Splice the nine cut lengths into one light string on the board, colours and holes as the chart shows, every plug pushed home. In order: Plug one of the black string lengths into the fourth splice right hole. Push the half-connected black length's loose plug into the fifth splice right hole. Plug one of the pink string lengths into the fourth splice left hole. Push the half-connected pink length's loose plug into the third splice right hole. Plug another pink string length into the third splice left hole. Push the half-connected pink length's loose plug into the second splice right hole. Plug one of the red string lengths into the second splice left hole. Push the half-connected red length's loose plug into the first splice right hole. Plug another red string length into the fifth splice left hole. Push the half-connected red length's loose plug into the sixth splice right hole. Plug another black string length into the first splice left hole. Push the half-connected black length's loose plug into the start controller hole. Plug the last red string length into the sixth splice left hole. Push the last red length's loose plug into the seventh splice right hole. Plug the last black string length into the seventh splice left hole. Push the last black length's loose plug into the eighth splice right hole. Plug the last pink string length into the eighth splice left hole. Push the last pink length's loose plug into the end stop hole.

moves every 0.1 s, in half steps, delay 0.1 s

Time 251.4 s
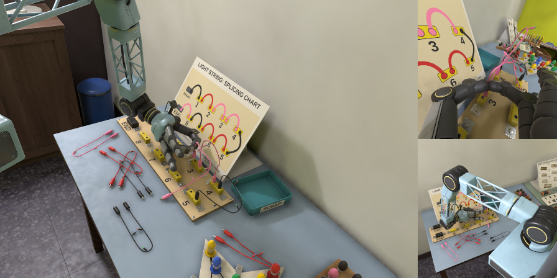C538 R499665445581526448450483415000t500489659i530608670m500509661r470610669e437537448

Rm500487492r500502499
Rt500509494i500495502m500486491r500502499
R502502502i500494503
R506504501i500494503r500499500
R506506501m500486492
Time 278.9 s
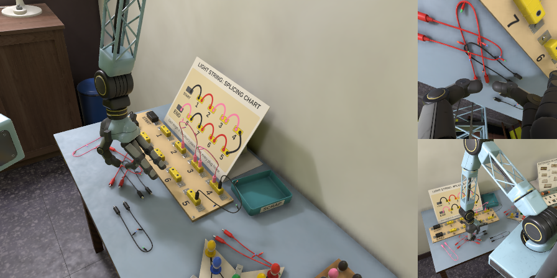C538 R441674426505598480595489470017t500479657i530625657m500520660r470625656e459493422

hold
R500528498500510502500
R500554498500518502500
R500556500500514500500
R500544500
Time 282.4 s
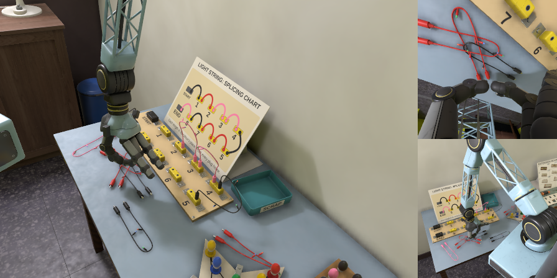C538 R441670426502598480591490461002t500491657i530621660m500517660r470624657e460490418

R500500500m500495500
Rm500495500
Ri500502498m500495500
Rm500495500
Rt500501499i500500499m500497498r500499500
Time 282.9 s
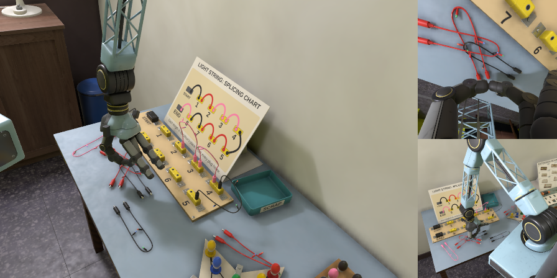C538 R441670426502598480591490461000t500491658i530623659m500511661r470624658e461490418

Rt500502499i500498502m500497498r500497503
Ri500497502r500496503
Ri500498501m500497498r500498502
R500506500i500500499
R500522500500500498500t500497500m500501499r500502499
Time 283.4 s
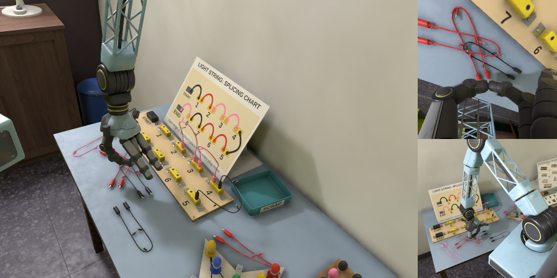C538 R441670426502598480591490461000t500491658i530614666m500510660r470619662e461490419

R500530500t500491500i500504497m500506499r500504496e494526522
R500518502t500488501i500506495m500509500r500505495
R502504500t500490500i500513489
Ri500511491r500505496
hold
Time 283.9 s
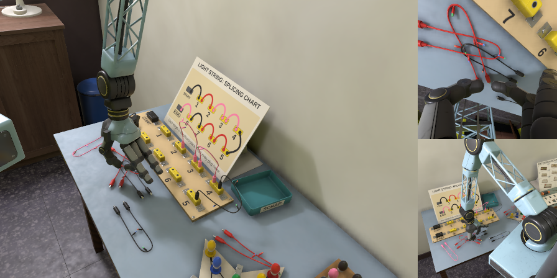C538 R441674426503598480591489461015t500480658i530619662m500519660r470619662e460494421

Ri500503497r500505496
Rr500504496
hold
hold
R500524502500502500500r500501499
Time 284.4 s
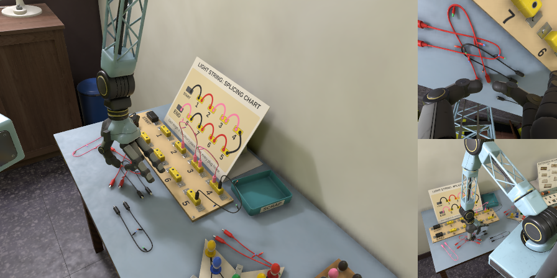C538 R441674426503598480591489461017t500479658i530625657m500520660r470624657e460494421

R503548505500504500500
R503552505500504500500
R500542502e500538518
R500530498e499528515
R500522500
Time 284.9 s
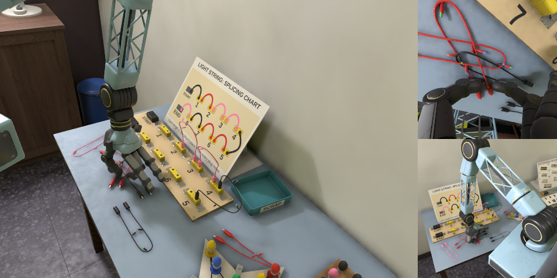C538 R442685426502598479590489459018t500478658i530625657m500520660r470625657e460503426

R500512500
hold
R502504500m500499500
Rt500499502
hold
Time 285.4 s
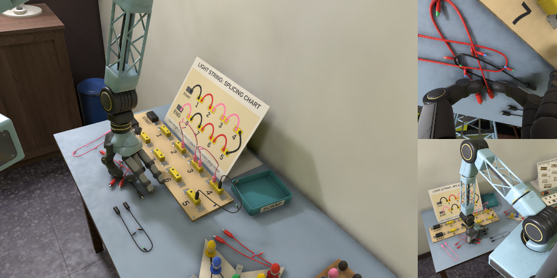C538 R442686427502598480590490459017t500479657i530625657m500520660r470625657e460505428

R502504498t500502502m500496500
R501502496t500503501m500495500
Rt500504501m500495500
R501502496m500495500
R501502496t500503501m500495500
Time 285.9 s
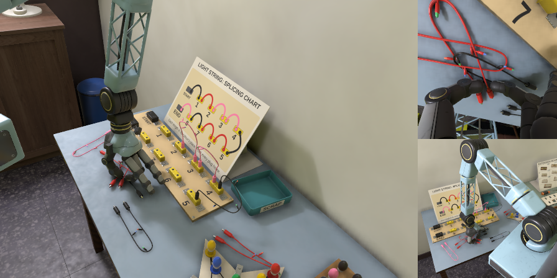C538 R442686426502598480590490459010t500482657i530625657m500515660r470625657e459505428

Rt500503501m500495500
R500502498500500500500t500503501m500495500
Rt500504500m500495500
Rt500504500m500495500
Rt500504500m500495500
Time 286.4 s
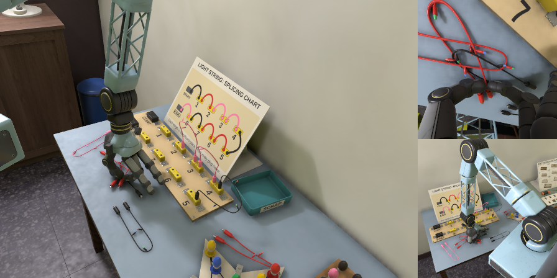C538 R442686426502598480590490458001t500486658i530625657m500510660r470625657e459505428

Rt500505500m500500499
Rt500503498i500499501m500494497r500499501
Rt500509494i500494505m500484490r500494505
Rt500514490i500493506m500474483r500493506
Rt500515489i500493506m500474481r500492506
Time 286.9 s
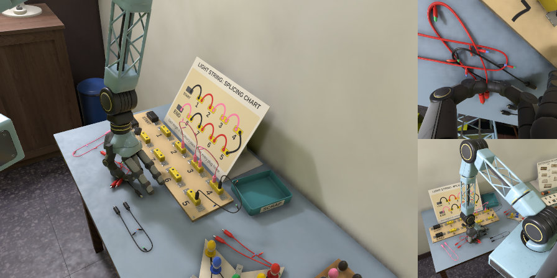C538 R442686426502598480590490458000t500489657i530622659m500506659r470622659e459505428

R500496500t500512493i500492506m500481487r500492506
R500486500t500509496i500492506m500486492r500492506
R500472500t500506497i500492506m500490495r500492505
R500456500t500504498i500492505m500493496r500492505
R500442498i500492505m500492496r500492505e512450463
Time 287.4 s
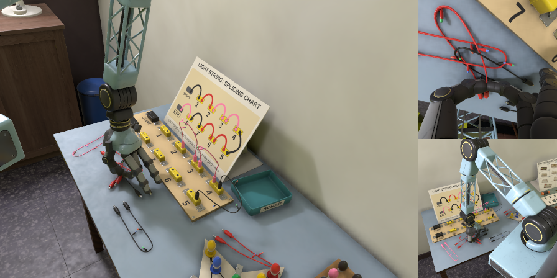C538 R442682426502598480590490459000t500489657i530611668m500506660r470610668e459502427

R502432498t500505497i500496502m500491495r500494504
R502440498t500506497i500497502
R500466500i500499500m500490494r500499500
Ri500500499m500489494r500502499
Rt500507496i500502499m500488493r500503498
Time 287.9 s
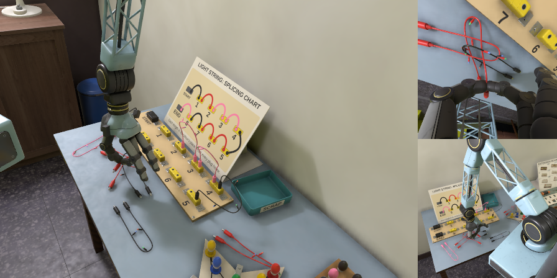C538 R442669426502598480590490459000t500488658i530604672m500506660r470603672e460489418

Rt500508496i500499500r500501500
Ri500495503r500495503
Ri500492504r500493504
Ri500493504
Ri500495503r500495502
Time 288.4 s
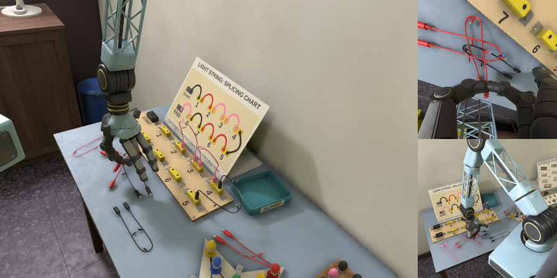C538 R442669426502598480590490459000t500489658i530600674m500506660r470600674e460489418

Ri500496502r500496502
Rr500496501
hold
hold
hold
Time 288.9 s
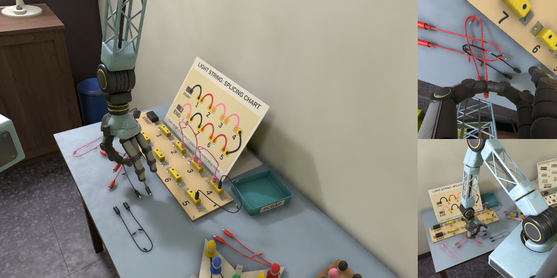C538 R442669426502598480590490459000t500489658i530595676m500506660r470594676e460489418

hold
hold
R499462516e509474474
R499424533e512446450
R500408537t500508495m500486491e508438443
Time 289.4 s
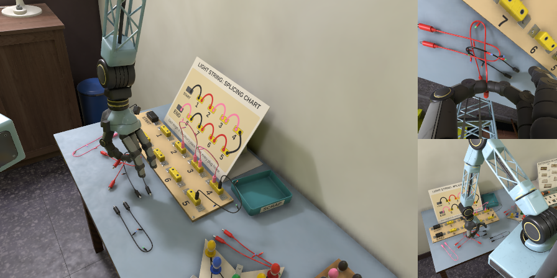C538 R442664428502598480590490459000t500489658i530595676m500506660r470594676e461487416

R498410537t500510494m500483490e503442446
R498410539t500512492m500481487e499444449
R497408535t500513491m500479485e497446449
R500408527t500515490m500477483e493446446
R500406518m500476482e488444443
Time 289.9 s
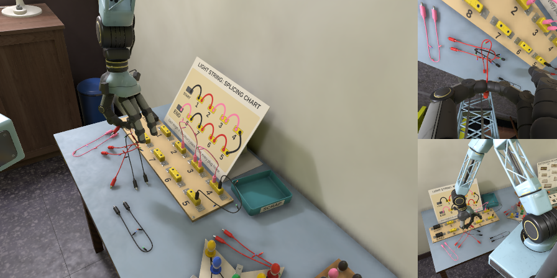C538 R441639438502598481590490459000t500489657i530595676m500506660r470594676e461471402

R498402511t500514491m500477484r500501500e485442440
R498400502t500512493i500502499m500480487r500503499e481440439
R500402500t500510494i500505498m500483490r500505498e476442438
R500402500t500508495i500507496m500487492r500507497e474446436
R502400500t500506497i500509495m500489494r500508496e470448437
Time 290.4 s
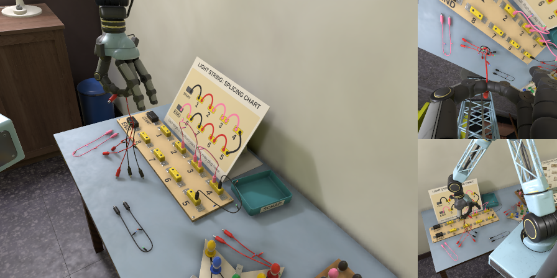C538 R441613440503598481590490459000t500489657i530598675m500506660r470598675e455454386

R502400500t500507496i500508495m500488493r500508496e465450440
R500400500i500506497r500506497e461452443
R500408500t500508495i500504498m500487492r500504498e462458449
R500442500t500509495m500486491
Rm500485491
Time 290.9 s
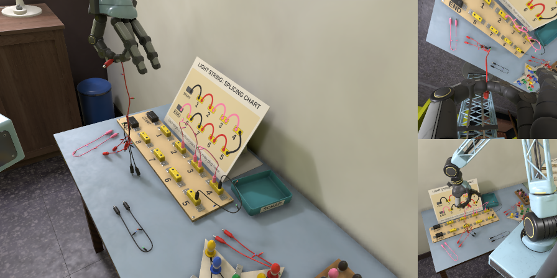C538 R441587439502598481590490459000t500489658i530608669m500506660r470608670e443439369

Rt500509494i500499501m500485490r500499500
Rt500510494m500484490
R500498498i500498501m500483489r500498501
Rt500511494i500498501
Rt500511493i500498501m500482488r500498501
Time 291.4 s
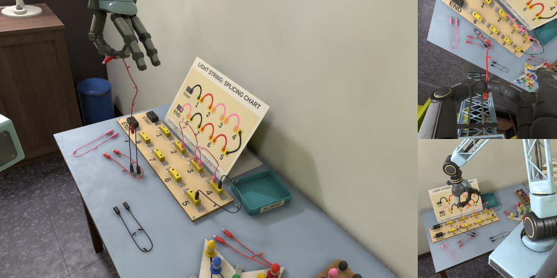C538 R441587439502598480590490459000t500489658i530606671m500506660r470606670e443440369

Ri500498501m500481488r500498501
Rt500512493i500497501m500481487r500498501
Rt500512492i500497501m500480486r500498501
Rt500513492i500498501m500479486r500497502
Ri500498501m500479485
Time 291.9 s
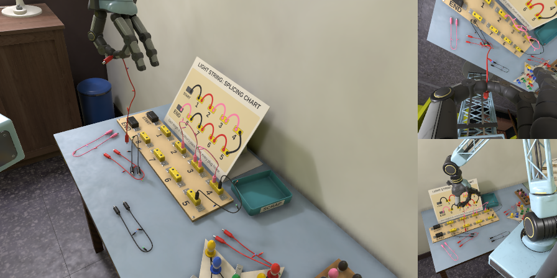C538 R441587439502598480590490459000t500489657i530602672m500506660r470603672e443440369

Rt500514491m500478484r500497502
Ri500498502
Ri500498502m500477484r500497501
Rt500515490i500497502m500476483
Rr500498501
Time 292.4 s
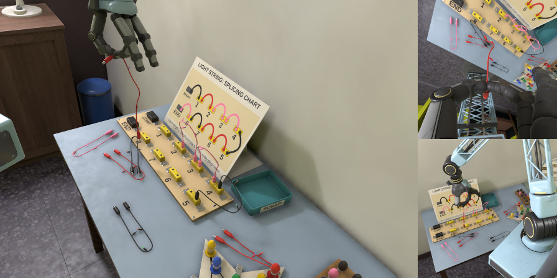C538 R441587439502598480590490459000t500489657i530600674m500506660r470599674e443440369

Rm500475482r500498501
Rt500516489i500498501m500474481r500498501
Ri500497501r500497501
hold
Rr500498501
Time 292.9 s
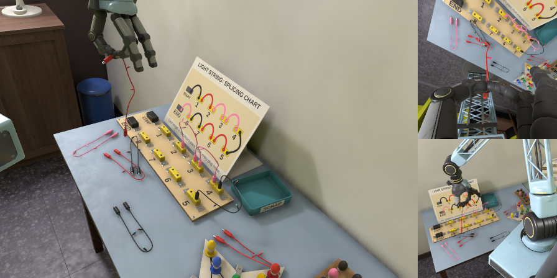C538 R441587439502598480590490459000t500489657i530596676m500506660r470596675e443440369

Ri500499500
hold
hold
hold
hold
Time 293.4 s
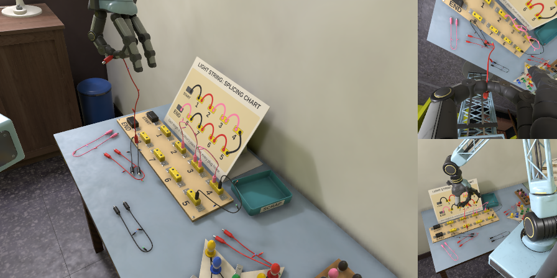C538 R441587439502598480590490459000t500489657i530595676m500506660r470595676e443440369

hold
hold
hold
hold
hold
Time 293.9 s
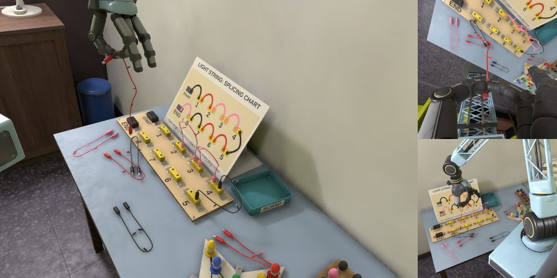C538 R441587439502598480590490459000t500489657i530595676m500506660r470595676e443440369

hold
hold
hold
hold
hold
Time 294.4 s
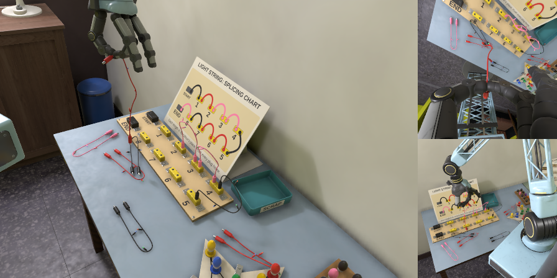C538 R441587439502598480590490459000t500489657i530595676m500506660r470595676e443440369

hold
hold
hold
hold
hold
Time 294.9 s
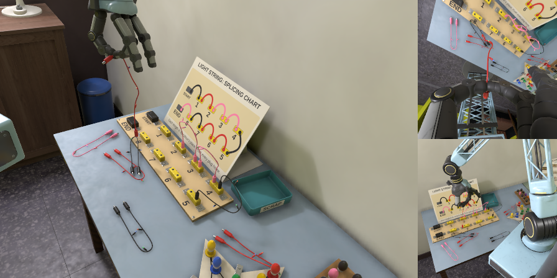C538 R441587439502598480590490459000t500489657i530595676m500506660r470595676e443440369

hold
hold
hold
hold
hold
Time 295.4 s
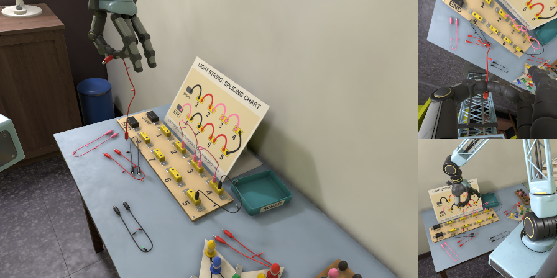C538 R441587439502598480590490459000t500489657i530595676m500506660r470595676e443440369

hold
hold
hold
hold
hold
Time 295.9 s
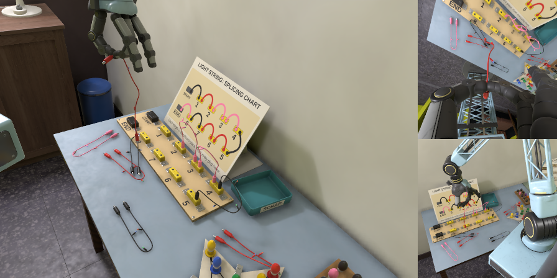C538 R441587439502598480590490459000t500489657i530595676m500506660r470595676e443440369

hold
hold
hold
hold
hold
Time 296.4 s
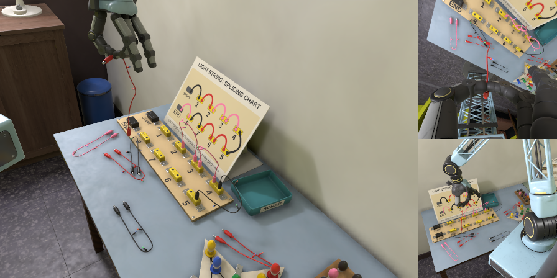C538 R441587439502598480590490459000t500489657i530595676m500506660r470595676e443440369

hold
hold
hold
hold
hold
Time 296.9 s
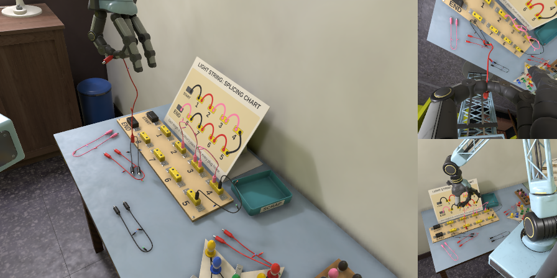C538 R441587439502598480590490459000t500489657i530595676m500506660r470595676e443440369

hold
hold
hold
hold
hold
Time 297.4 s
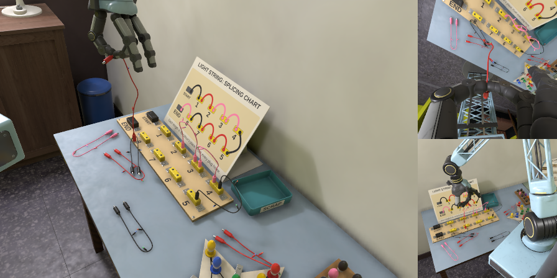C538 R441587439502598480590490459000t500489657i530595676m500506660r470595676e443440369

hold
hold
hold
hold
hold
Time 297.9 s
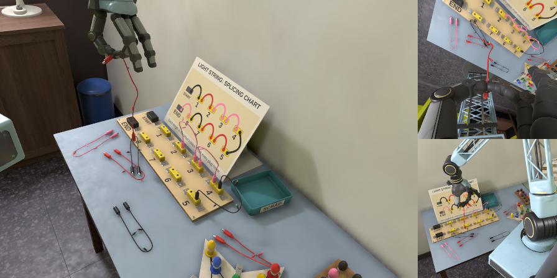C538 R441587439502598480590490459000t500489657i530595676m500506660r470595676e443440369

hold
hold
hold
hold
hold
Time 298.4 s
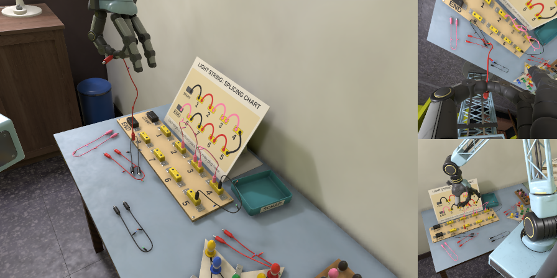C538 R441587439502598480590490459000t500489657i530595676m500506660r470595676e443440369

hold
hold
hold
R500480498498482500500
R499462496494464499500
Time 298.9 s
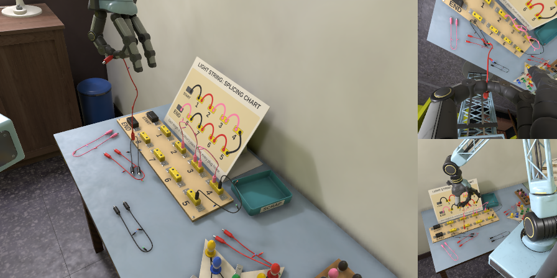C538 R441586439502598480591490460000t500489657i530595676m500506660r470595676e443440369

R499458494492452500500e489490486
R501464494490448500500e496494489
R501466494488446501500e496496493
R498466492486444501500e495496495
R498468492484444501500e497498497
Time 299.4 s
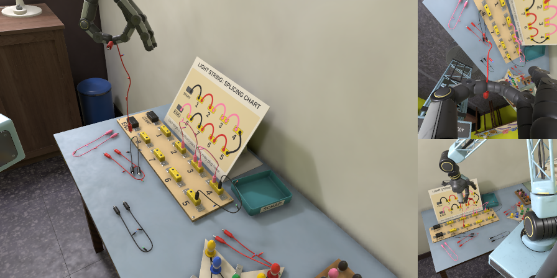C538 R441575438513596475599489507000t500489657i530595676m500506660r470595676e440437365

R500470492482444502500e500500498
R500476492480444502500e502504502
R500482492480446502500e507506505
R500488490478446505500
R501494487477446505500
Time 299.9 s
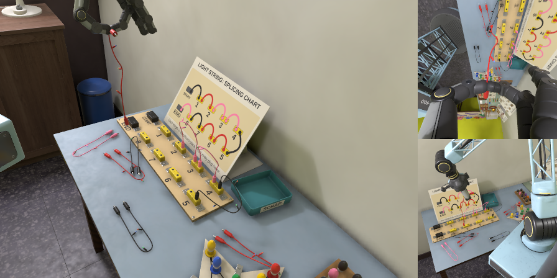C538 R441569435525592470581497558000t500489657i530595676m500506660r470595676e440437364

R499500488475448505500e518514517
R498502490475448505500e522518518
R500502492473448506500e522516518
R502500489473450506500e520516518
R499500488471450508500e520518518
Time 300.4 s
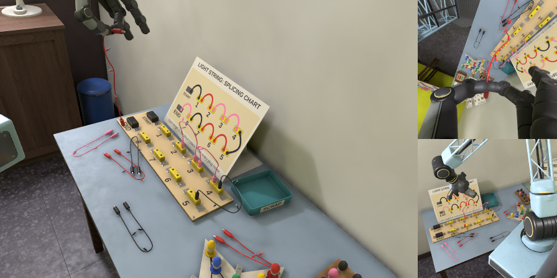C538 R442568432537586464542519589000t500489657i530595676m500506660r470595676e445440367

R499500488469450509500e521518520
R501502487469452507500e521520522
R501502487467454507500e520520524
R499502488465454510500e520522524
R500500490465454510500e520522524
